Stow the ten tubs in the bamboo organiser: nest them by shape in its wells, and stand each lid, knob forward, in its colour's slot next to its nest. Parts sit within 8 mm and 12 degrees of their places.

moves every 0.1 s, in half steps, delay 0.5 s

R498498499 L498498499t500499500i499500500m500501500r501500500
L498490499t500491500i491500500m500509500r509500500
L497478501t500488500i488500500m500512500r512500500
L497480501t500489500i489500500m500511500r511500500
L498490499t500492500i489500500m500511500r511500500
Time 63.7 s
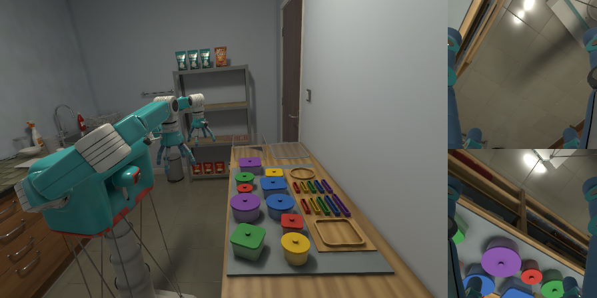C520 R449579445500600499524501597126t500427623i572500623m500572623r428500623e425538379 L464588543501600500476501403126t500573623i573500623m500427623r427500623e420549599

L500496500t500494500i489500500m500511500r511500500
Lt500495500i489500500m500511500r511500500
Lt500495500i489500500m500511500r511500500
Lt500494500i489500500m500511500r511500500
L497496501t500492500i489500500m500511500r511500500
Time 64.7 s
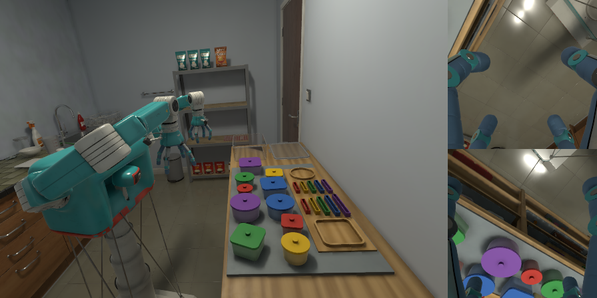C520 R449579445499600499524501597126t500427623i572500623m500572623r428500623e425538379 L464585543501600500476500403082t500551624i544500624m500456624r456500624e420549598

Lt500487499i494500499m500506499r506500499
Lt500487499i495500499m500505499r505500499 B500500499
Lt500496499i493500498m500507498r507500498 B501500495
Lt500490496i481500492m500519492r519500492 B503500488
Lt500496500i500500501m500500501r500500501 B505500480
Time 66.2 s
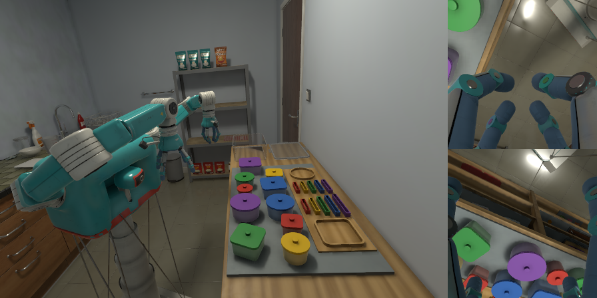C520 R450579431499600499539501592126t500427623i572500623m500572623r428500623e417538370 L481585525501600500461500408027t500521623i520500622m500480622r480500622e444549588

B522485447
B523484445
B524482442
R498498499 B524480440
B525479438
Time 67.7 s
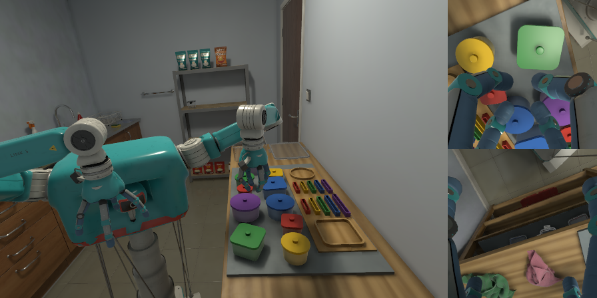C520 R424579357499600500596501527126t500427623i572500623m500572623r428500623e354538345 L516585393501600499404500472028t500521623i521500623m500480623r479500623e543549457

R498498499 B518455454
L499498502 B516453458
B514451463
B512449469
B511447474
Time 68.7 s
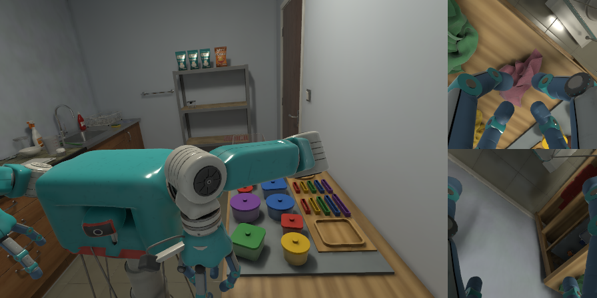C520 R387579331499600501598501479126t500427623i572500623m500572623r428500623e321538353 L486585320500600499402500520028t500521623i521500623m500480623r479500623e541549368

L501498503 B510440507
B508439512
R503496503 L502496505
hold
hold
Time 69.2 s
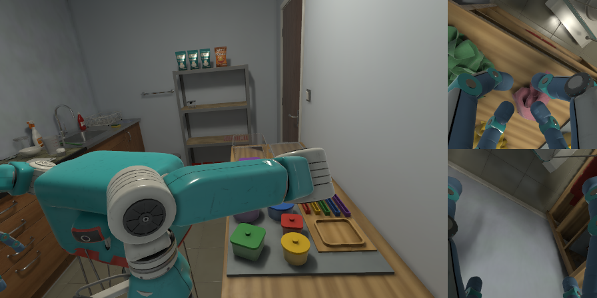C520 R377579328500600501594501467126t500427623i572500623m500572623r428500623e313538359 L473585305500600499405501533028t500521623i521500623m500480623r479500623e533549344

hold
hold
hold
hold
hold
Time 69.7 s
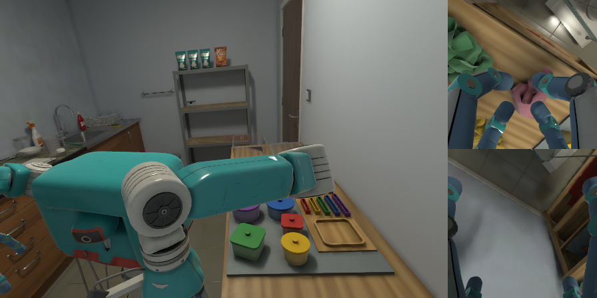C520 R380579327499600500596501471126t500427623i572500623m500572623r428500623e315538354 L477585308500600499404500528028t500521623i521500623m500479623r479500623e535549348

hold
hold
B498500500
B491500504
B482500517
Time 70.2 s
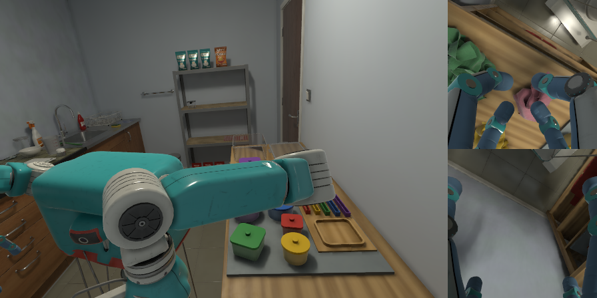C520 R377579327499600501595501468126t500427623i572500623m500572623r428500623e313538357 L474585305500600499405500532028t500521623i521500623m500479623r479500623e532549343

L508494507 B474499533
R506496502 B464503518
B455502533
B447502546
L505496509 B440503553
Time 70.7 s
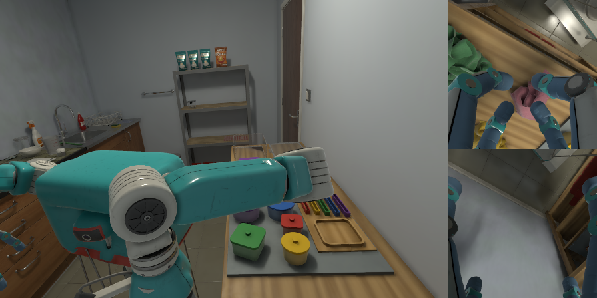C520 R380579330500600501596500471126t500427623i572500623m500572623r428500623e314538360 L477585311501600500404501529028t500521623i521500623m500479623r479500623e533549346

R503496503 B437503561
L500498500 B435503569
B436503572
B438502574
B444503574
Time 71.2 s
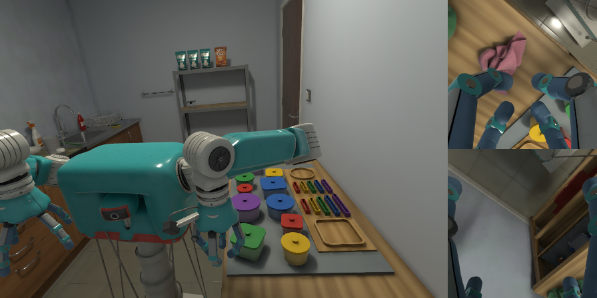C520 R395579352499600501598501482126t500427623i572500623m500572623r428500623e325538371 L493585344500600499402500518028t500521623i521500623m500479623r479500623e545549386

B451503569
B459503564
B468503554
B479504543
L498500495 B490504533
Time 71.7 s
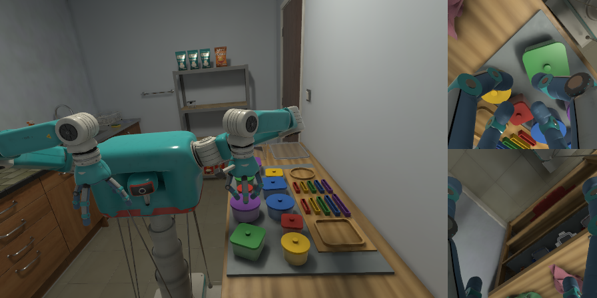C520 R411579386499600500600501499126t500427623i572500623m500572623r428500623e340538392 L510585394500600499400500501028t500521623i521500623m500479623r479500623e554549443

R501500496
hold
R496498500 L496496499
hold
hold
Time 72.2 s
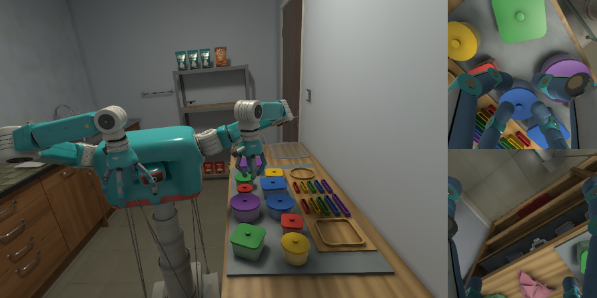C520 R421579404499600500599501511126t500427623i572500623m500572623r428500623e350538403 L518585424501600499401501489028t500521623i521500623m500479623r479500623e556549482

hold
hold
hold
hold
B500500500
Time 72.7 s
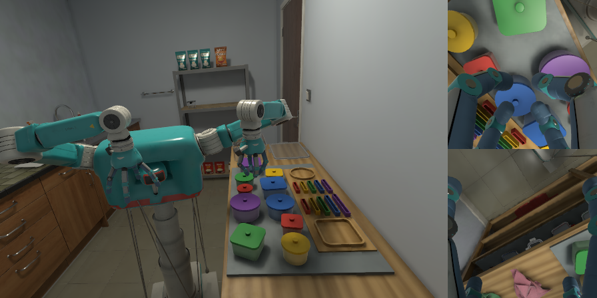C520 R423579404499600500599501514126t500427623i572500623m500572623r428500623e353538402 L520585427501600499401500486028t500521623i521500623m500479623r479500623e555549487

R499494502 L499494502
R499484502e503504493 L499484502e501492498
R499474502e504500489 L499474502e503482497
R500466500e506488491 L500466500e503474499
R499458502e506480496 L499458502e501468498
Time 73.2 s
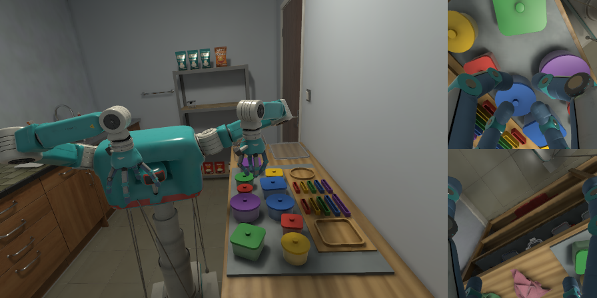C520 R423579403499600500599501514126t500427623i572500623m500572623r428500623e353538402 L520585426501600499401500486028t500521623i521500623m500479623r479500623e555549487

R499448502e505476498 L499448502e502468494
R499450502e505472498 L499450502e502468494
R499458502e503470497 L499458502e501466498
R499460502e503470497 L499460502e501466498
R499458502e503470497 L499458502e501466498
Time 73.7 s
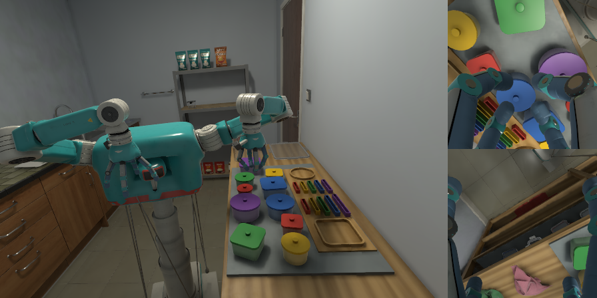C520 R423573403499600500599501514126t500427623i572500623m500572623r428500623e354537400 L520579426501600499401501486028t500521623i521500623m500479623r479500623e556545486

R501456503e503468499 L501456503e501464498
R501460503e503470499 L501460503e500464500
R499462502e501470498 L499462502e501466498
R499458502e501470498 L500458500e501466496
R500458500e503468499 L500458500e501466498
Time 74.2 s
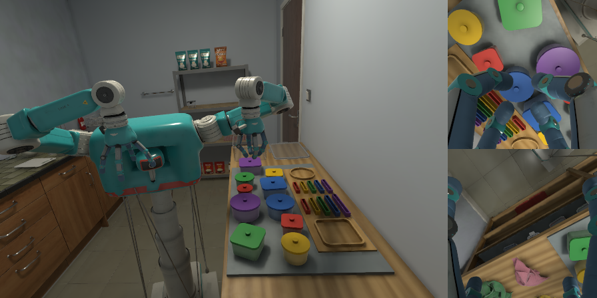C520 R423561403499600500599501514126t500427623i572500623m500572623r428500623e355529400 L520567426501600499401501486028t500521623i521500623m500479623r479500623e556536485

R500460500e503470499 L499462502e501468498
R499462502e501472498 L499464502e501470498
R499464502e501472498 L499462502e501468498
R499464502e501472496 L499462502e501468498
R499462502e503470497 L499460502e503466499
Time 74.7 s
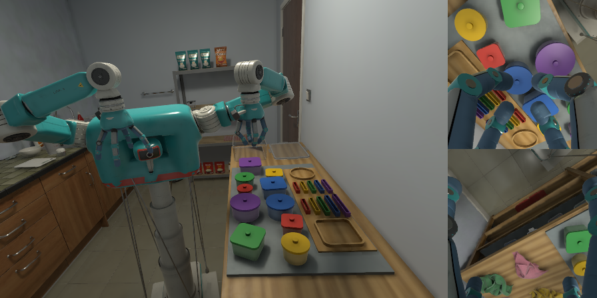C520 R423550403499600500599501514126t500427623i572500623m500572623r428500623e356520399 L520555426501600499401501486028t500521623i521500623m500479623r479500623e556526484

R501458503e503466499 L499458502e501464498
R501458503e503468499 L499460502e501466498
R499458502e503470499 L499460502e501468498
R499462502e501472498 L499462502e501472496
R499464502e501474496 L499462502e503472497
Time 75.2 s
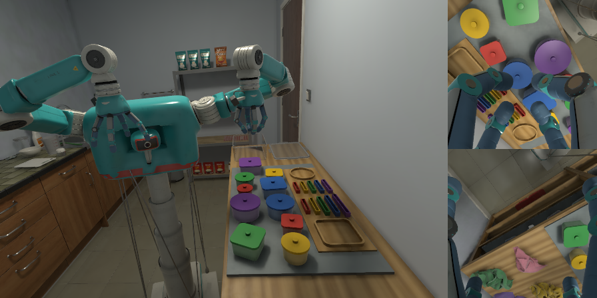C520 R423540403499600500599501514126t500427623i572500623m500572623r428500623e356512399 L520546426501600499401501486028t500521623i521500623m500479623r479500623e557517484

R499464502e501472496 L499464502e503468499
R499468502e501474496 L499468502e502466501
R499476504e501484496 L499476502e502478501
R499488502e503498497 L499486502e503494499
Re503504499 Le503502499
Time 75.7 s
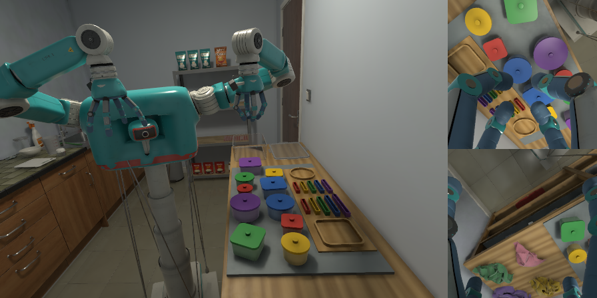C520 R423530403499600500599501514126t500427623i572500623m500572623r428500623e357503399 L520535426501600499401501486028t500521623i521500623m500479623r479500623e557508483

hold
hold
hold
hold
L497498501499500502500
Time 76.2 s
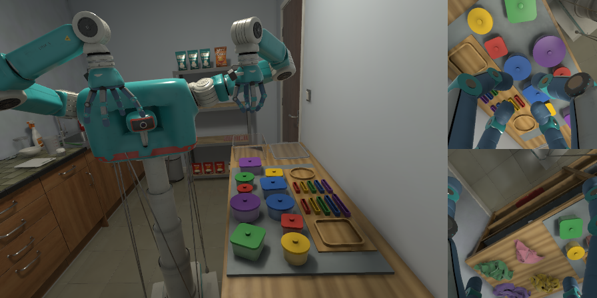C520 R423524403499600500599501514126t500427623i572500623m500572623r428500623e357498398 L520530426501600499401501486028t500521623i521500623m500479623r479500623e557502483

L492502499500502504500
R499496502 L484506498503504510500
L474508496502506516500
L465510495503506520500e503522486
L457512494503508525500
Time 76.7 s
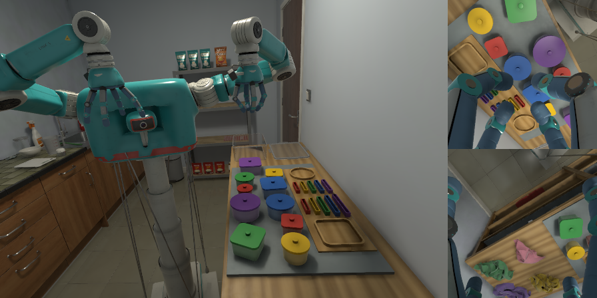C520 R423524403499600500599501514126t500427623i572500623m500572623r428500623e358498398 L520530426500600499401500486028t500521623i521500623m500479623r479500623e557502483

L448514494505508530500
L440512493505508535500
L433510495507508542500e503540477
L429506495507508548500e501546477
R501498503 L428502497509506553500e500554478
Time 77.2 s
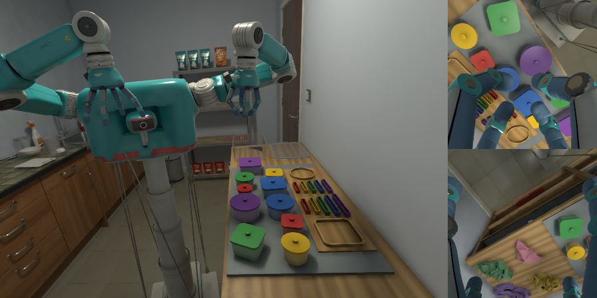C520 R423524403499600500599501514126t500427623i572500623m500572623r428500623e358498398 L513532425487599502401487491028t500521623i521500623m500479623r479500623e558505480

L425492498512502556500e499560480
L426482496512498561500e496562483
L432472492514496568500e496572490
L442460488518492574500e490582492
L457450483523488576500e486588497
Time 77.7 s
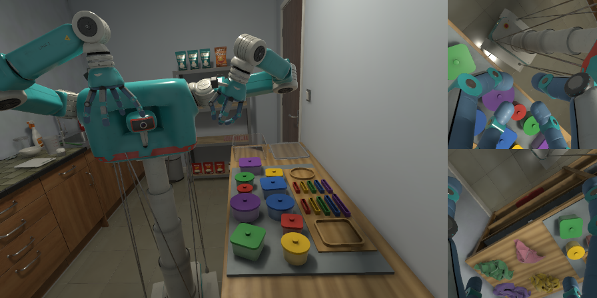C520 R423524403499600500599501514126t500427623i572500623m500572623r428500623e358498398 L494536423451587510413451497028t500521623i521500623m500479623r479500623e558514474

L476444475526482580500e483590506
L497442464530476581500e480594518
L524442456537472584500e474596526
L550450451544470584500e470596537
L577464447554470586500
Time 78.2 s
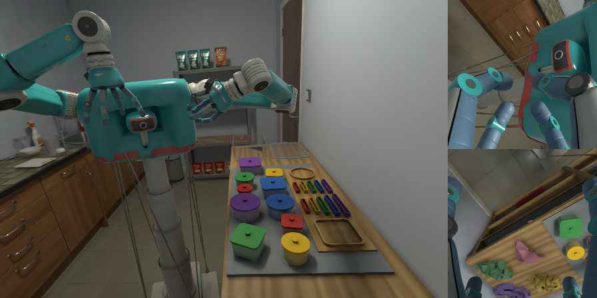C520 R424524403499600500599501514126t500427623i572500623m500572623r428500623e358498398 L475528420409538517459410484028t500521623i521500623m500479623r479500623e557533470

L601482448562472587500
L619506455567478590500
L634530468572484594500
L641554481575492597500
L638578500573500603500
